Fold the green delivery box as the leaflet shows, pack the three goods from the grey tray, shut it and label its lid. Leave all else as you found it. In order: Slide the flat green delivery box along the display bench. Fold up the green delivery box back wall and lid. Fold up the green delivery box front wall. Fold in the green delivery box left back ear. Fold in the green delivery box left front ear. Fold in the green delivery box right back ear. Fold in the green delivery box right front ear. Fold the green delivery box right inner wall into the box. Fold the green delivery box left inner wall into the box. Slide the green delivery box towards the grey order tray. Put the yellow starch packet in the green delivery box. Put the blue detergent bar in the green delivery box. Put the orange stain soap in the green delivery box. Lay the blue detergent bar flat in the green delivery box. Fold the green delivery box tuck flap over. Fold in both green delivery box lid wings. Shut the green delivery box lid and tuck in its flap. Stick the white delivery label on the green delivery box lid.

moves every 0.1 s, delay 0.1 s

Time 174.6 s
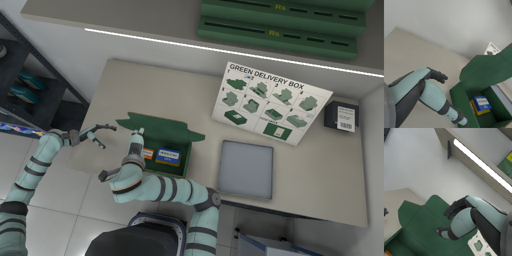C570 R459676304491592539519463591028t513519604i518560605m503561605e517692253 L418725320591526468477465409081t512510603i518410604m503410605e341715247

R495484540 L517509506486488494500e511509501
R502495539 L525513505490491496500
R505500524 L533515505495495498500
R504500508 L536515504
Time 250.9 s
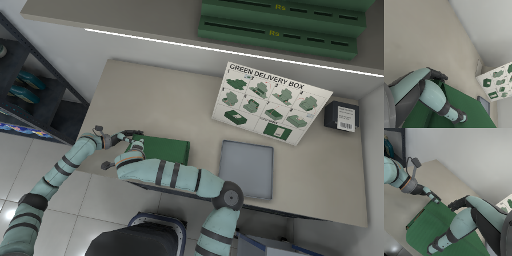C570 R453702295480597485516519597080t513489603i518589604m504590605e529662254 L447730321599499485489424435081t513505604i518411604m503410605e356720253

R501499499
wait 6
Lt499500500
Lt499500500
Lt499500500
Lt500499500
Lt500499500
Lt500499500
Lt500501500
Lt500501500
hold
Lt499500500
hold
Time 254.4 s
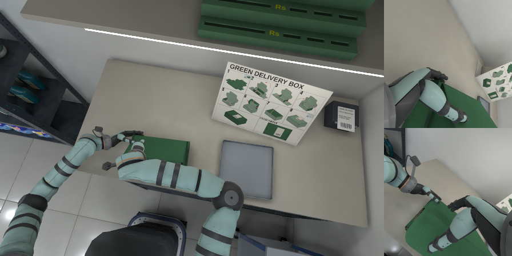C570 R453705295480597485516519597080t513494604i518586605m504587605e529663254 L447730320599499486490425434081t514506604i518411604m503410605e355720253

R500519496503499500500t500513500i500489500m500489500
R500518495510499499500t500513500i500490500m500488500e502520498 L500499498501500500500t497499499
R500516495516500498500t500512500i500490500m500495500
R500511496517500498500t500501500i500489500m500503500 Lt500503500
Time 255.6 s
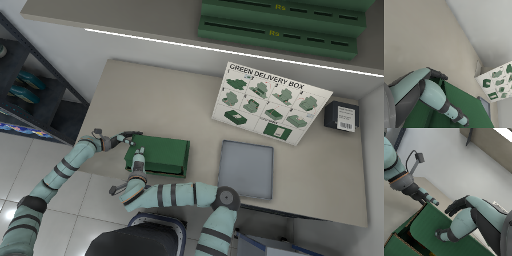C570 R453717295488593534513467594042t513514604i518567605m504571605e530679253 L446730320599500486490427433081t513510603i518411604m504409605e355721251

Lm499503501
hold
R500499499500500500500 L500499499500500500500
Lm499503500
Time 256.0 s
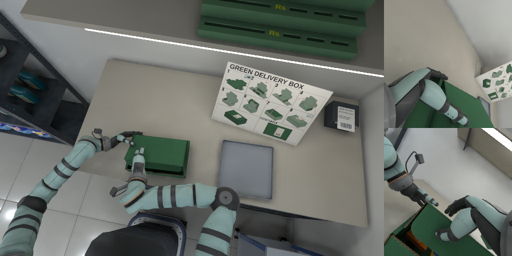C570 R453717295488592538513464592042t513514604i518567605m504570605e530680253 L446730320599500486490427433081t513510603i518411604m504409605e355721251

L501498499m499503500
Lm499503500
hold
Lm499503501
hold
hold
Lm498504501
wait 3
R502502502506501500500 L500499499
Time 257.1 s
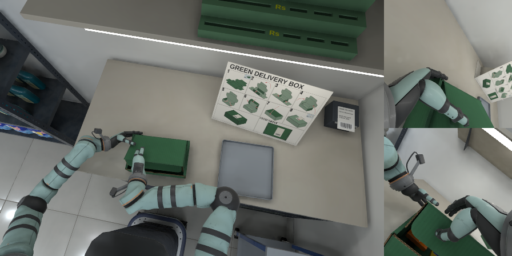C570 R453717295488592537513464592041t513515604i518567605m504570605e530680253 L446730320599500486490427432081t513510603i518411604m503410605e355721251

R502506503511501499500 L501500499499500500500m499504500
R502510500514501498500
R501513497517500497500
R500515495518500497500e494520496
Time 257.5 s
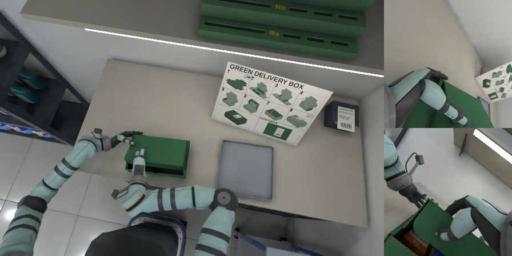C570 R453719296490587549513452587042t513515604i518567605m504570605e529685252 L447730320599499486490427433081t513510603i518411604m503411605e355721252

R500515494517500498500
R500514495514500498500e495522493 Lm499503501
R500512496512500498500t500506500i500495500m500497500e497523491
R500507498507500499500
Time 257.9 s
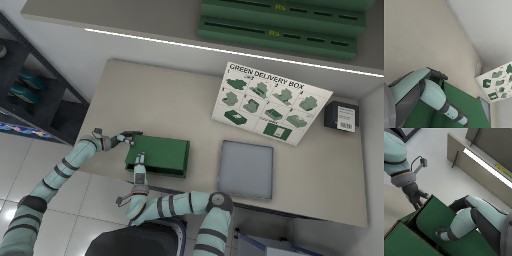C570 R453725294492573568511433573041t513515604i518569606m504571605e527694249 L447730320599499486490427433081t513510603i518411604m503411605e355721252

hold
R501500500501500500500 Lm499502501
hold
Lm499502500
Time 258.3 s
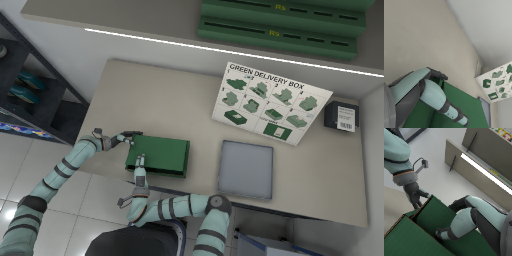C570 R453727293493568573510428569039t513516605i518568606m504569605e526698248 L447730320599499486490427433081t513510603i518411604m503411605e355721252

R501500500499501500500t500503499i500497499
R501499499492501500500t500501500i500499500m500499500
R500498498485500500500t500499500i500501500m500501500
R500498497482500500500t500499500i500501500m500501500e503490504
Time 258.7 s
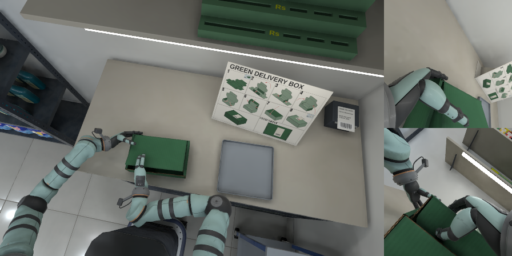C570 R453727293493572569511432572041t513516604i518568605m504570605e527698248 L447730320599499486490427433081t513510603i518411604m503411605e355721252

R500498497482500501500t500501500i500501500m500501500
R500497497484500501500t500501500i500501500m500501500
R500497497485500501500t500496500i500504500m500504500
R500498498486500502500t500490500i500508500m500507500e502490503 Lm499501500
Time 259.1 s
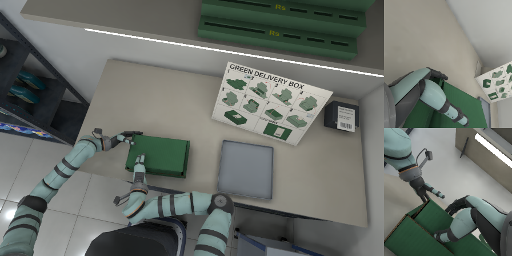C570 R452727291492587549511452587049t513511605i518572605m504574605e528695249 L447730320599499486490427433081t513510603i518411604m503411605e355721252

R500498498485500502500t500490500i500508500m500507500
R501498498482500502500t500494500m500505500
R501498497479500502500 Lm499501501
R500502496479500502500m499499500
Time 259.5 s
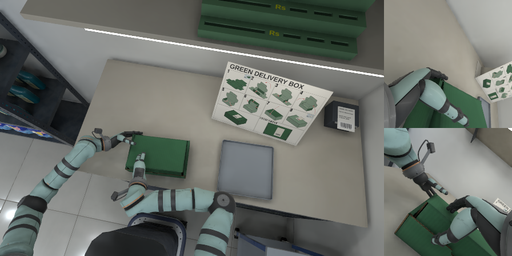C570 R452726290489596527512474596067t513502605i518580605m504583605e529691250 L447730320599499486490427433081t513510603i518411604m503411605e355721251

R500506496482500503500i500498500
R500509496489500502500i500497500m499495501
R500511496i500496500m500494501 L497497499
R500509497m500493501 L483489504
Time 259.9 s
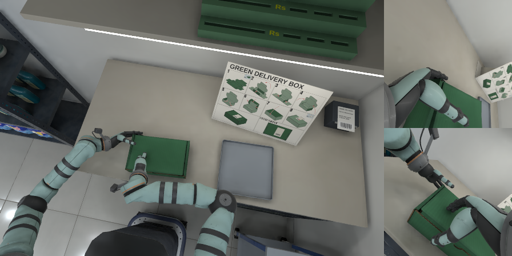C570 R452729288486599503513499599068t513502605i518579605m503586605e529689250 L447730320599499486490426433081t513510603i518411604m503411606e355721251

R501505498m500493500 L468482508m500500499
Rm499493500 L460481507m501499499
R500501499m499492501 L460484504
R500488499m499491501e500490504 L475489501
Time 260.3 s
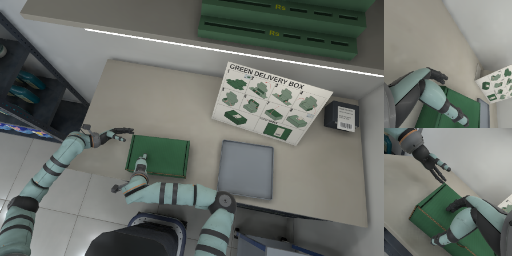C570 R452731288486599503513499599066t513502605i518577605m504584604e529690250 L434725323599500487491426433081t513510603i518411604m503411605e347717251

R501476498m500490501
R501480499m500498500
R501491499
Rm500501500
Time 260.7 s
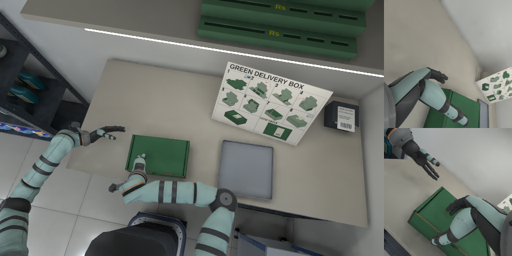C570 R452725288486599502513500599061t513502605i518577605m503575605e529685252 L428723324599499486490426433081t513510603i518411604m504411605e344715250

hold
R503496499i500497500m500497500 L500496497t500498501i500507501m500503500
R518481501t500506500i500492500m500491500 L495480489t500492501i500513501m500509500
R534465504t500510500i500488500m500488500 L491465482501501501500t500488501i500515501m500513500
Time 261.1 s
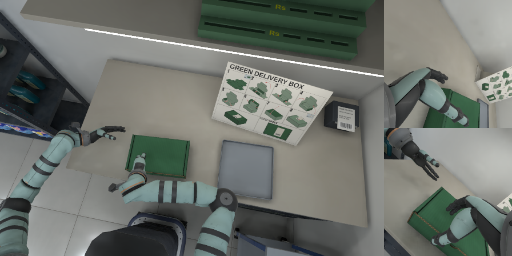C570 R452724288486599502513500599061t513502605i518576605m503576605e529685252 L428722323599499486490426433081t513510603i518413604m504411605e343715250

R545463504503502499500i500488500m500488500 L494466484506507503500t500489500i500506500m500512500
R551470503505504497500t500509500i500490500m500493500 L499476490512513506500t500491500i500505500m500505500
R553475504506505496500t500509500i500495500m500495500 L502483496515517507500t500495499m500505500
R554477505507506495500t500502499i500497499 L503486498516519508500i500501500m500501500
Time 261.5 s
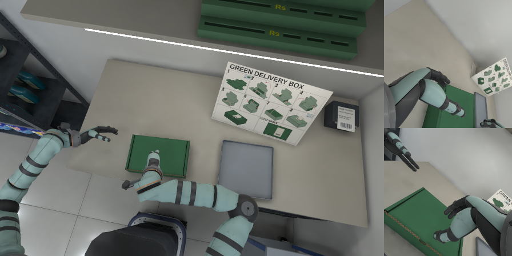C570 R470710290488599506516496599038t513511605i518562605m503562605e544675245 L425710317597506477487432428059t513496606i518426605m504424605e337708250

R555478504507506495500t501515496i499488497m500492498 L504486498517519509500t500495500i500508500m500507500
R554477503507506495500t500503500i500499500m500498500 L504486497517519509500t500500499i500501500m500502500
R554477503508506495500t500510498i500495499m500497499 L503487496517519509500t500493500i500504500m500503500
R554478503508506495500t501520494i500489497m501494498 L503487496517519509500t500501500i500497500m500499500
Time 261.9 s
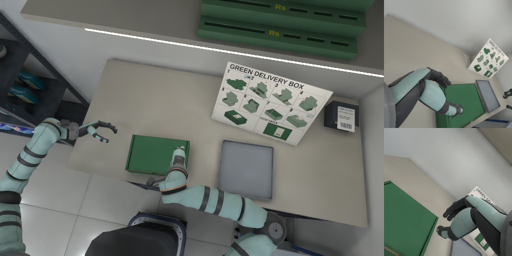C570 R494701293496598518523484596020t514522603i517554604m503556604e559669232 L426706316585526455472449419050t513493605i518431605m504429605e341703257

R554477504508506495500t499498501i500503501m500502501 L504486497517519509500i500497500
R554478504507506496500 L504486497516518509500e515488517
R555481502507505496500t499487503 L504487496516518509500
R555484500507505495500m500502500 L504487496517519508500
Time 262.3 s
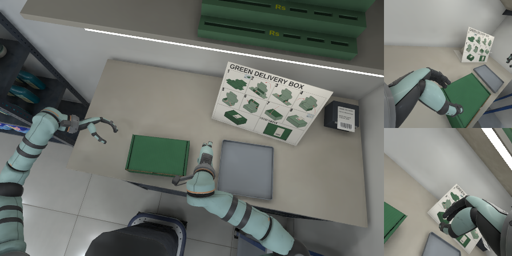C570 R519691295504596529530472591017t513526604i518555605m503557605e569663215 L427701315565550443454465418052t513493605i518428605m504428605e345697264

R556487498507506495500 L504486495517519508500
R557489497507506496500i500501500 L503486495517519509500
R557490497507505496500 L503487495517519509500
R557490497507505496500 L504487495517518509500
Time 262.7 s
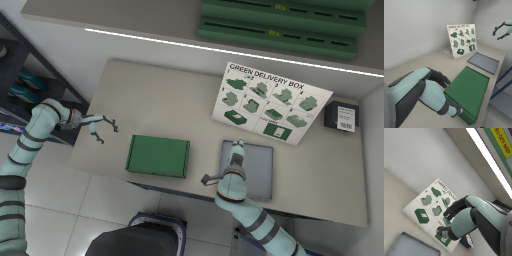C570 R544686295513592538535460585026t512520604i518558605m503559605e575658198 L427697313540572443435478427053t513493605i518428605m504428605e350691270

R557491497507506496500 L504487495517518509500
R556490497508506495500 L503487494516519509500
R556490497508505495500 L503488494516519509500
R557490497507505496500 L503488494517519508500
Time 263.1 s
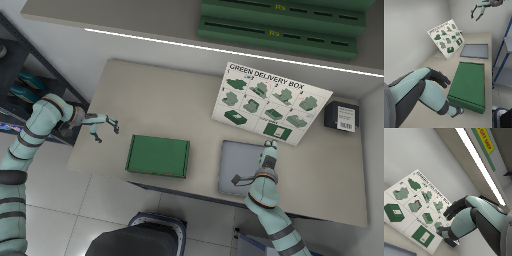C570 R570682294522586546538449577026t512520604i518559605m503559605e575652185 L428692312514589456419485444053t513493605i518428605m504428605e355684274

R556490496507506496500 L503488494517519508500
R552491496507506496500 L503488493517518509500e511492506
R532494498 L502489493516517508500
R509497499 L501491494513516507500
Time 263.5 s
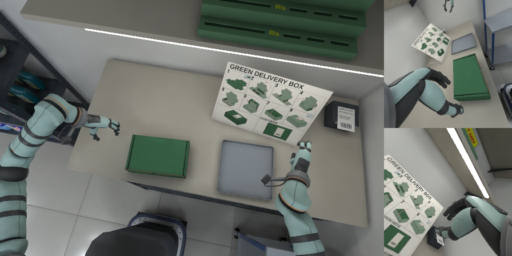C570 R595678293531580552541439568026t512520604i518559605m503559605e574649180 L429688310493598480407486465053t513493605i518428605m504428605e359679277

L500494496509511505500
L499496498504505502500
R498498499
L499498499500500500500
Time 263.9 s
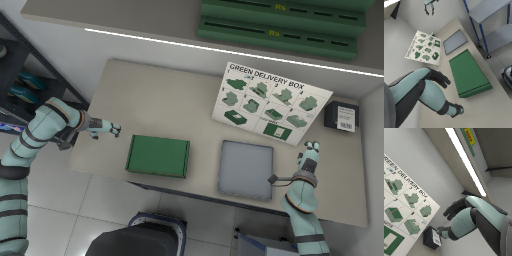C570 R597678293532579553541439567026t512520604i518559605m503559605e574649180 L430685309483598496404483479053t513493605i518428605m504428605e361677278

R499498499
hold
hold
hold
R497498499 L497499499
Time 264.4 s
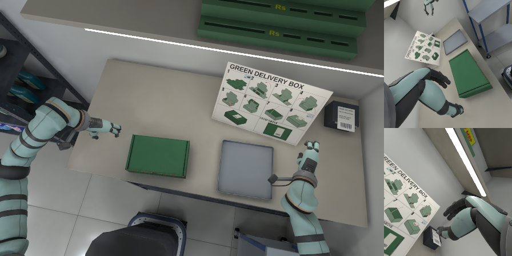C570 R598677293532579553541439567026t512520604i518559605m503559605e574649180 L430685309483598496404483479053t513493605i518428605m504428605e361677278

R496498499 L496499499
hold
hold
hold
R499498499 B500499500
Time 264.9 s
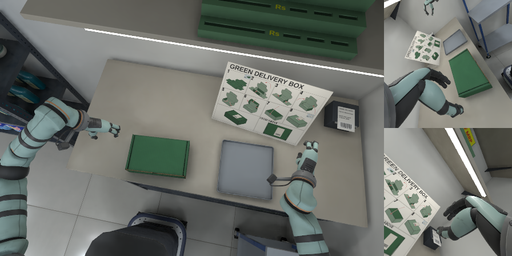C570 R597677293532579553541438567026t512520604i518559605m503559605e574649180 L429685309483598496404483479053t513493605i518428605m504428605e360677278

B502492500
B505481500
B507469500
B510459500
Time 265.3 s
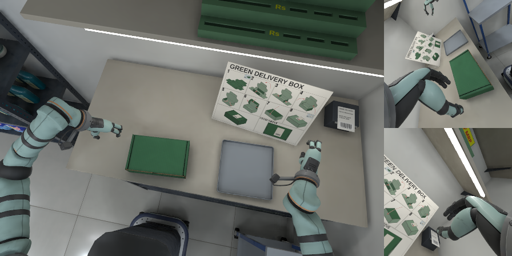C570 R600676293532579553541438567026t512520604i518559605m503559605e578649180 L433685310484599496404483479053t513493605i518428605m504428605e364677278

B512451500
B513444499
B514439499
B515438500
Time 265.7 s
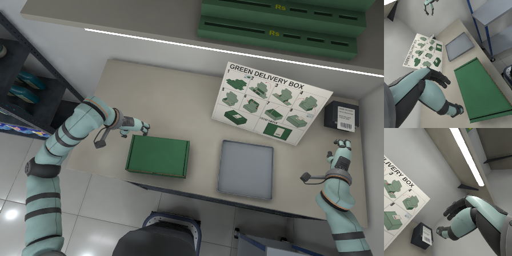C570 R626677294532579553541439567026t512520604i518559605m503559605e600649181 L458685311483598496404483479053t513493605i518428605m504428605e386677279

B515439500
B514442499
B513446499
B511454500
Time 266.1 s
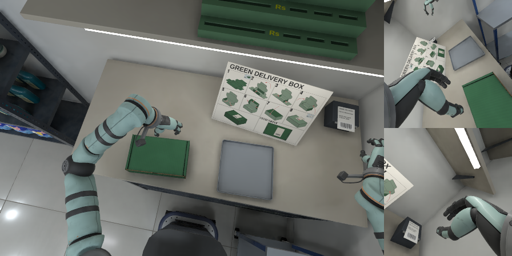C570 R654678295532579553541439567026t512520604i518559605m503559605e627649181 L486685311483598496404482479053t513493605i518428605m504428605e413677280

B509463500
B506474500
B503486500
hold
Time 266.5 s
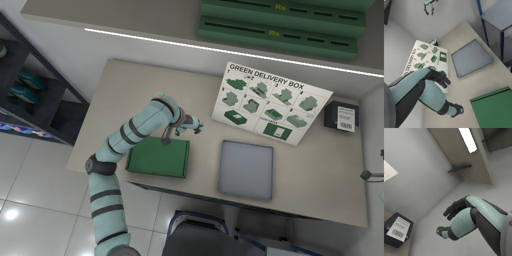C570 R669678295531579553541439567026t512520604i518559605m503559605e644649182 L501685312483598496404482479053t513493605i518428605m504428605e430677280

hold
hold
hold
hold
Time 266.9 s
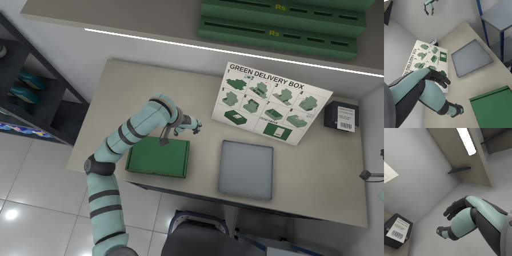C570 R667677295532579553541438567026t512520604i518559605m503559605e645649182 L499685312483599496404483479053t513493605i518428605m504428605e431677280

hold
hold
hold
hold
